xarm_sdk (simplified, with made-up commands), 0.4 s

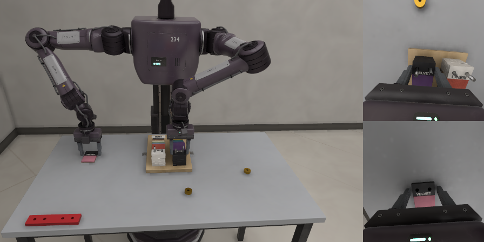R 206 -357 854, 0 0 -100, 4 100 0, 70. L 311 46 921, 0 0 -100, -2 -100 0, 57. Base. Camera 1225 -48 1553, -88 9 -47, 9 100 3
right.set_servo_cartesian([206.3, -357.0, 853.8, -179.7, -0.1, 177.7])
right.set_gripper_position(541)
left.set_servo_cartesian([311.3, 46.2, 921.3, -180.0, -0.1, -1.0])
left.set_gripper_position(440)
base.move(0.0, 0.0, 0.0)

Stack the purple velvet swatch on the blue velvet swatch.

right.set_servo_cartesian([205.9, -357.2, 853.1, -180.0, 0.2, 177.8])
right.set_gripper_position(240)
left.set_servo_cartesian([311.0, 46.0, 920.9, -179.9, 0.0, -1.0])
left.set_gripper_position(563)
base.move(-0.2, 0.0, 0.0)
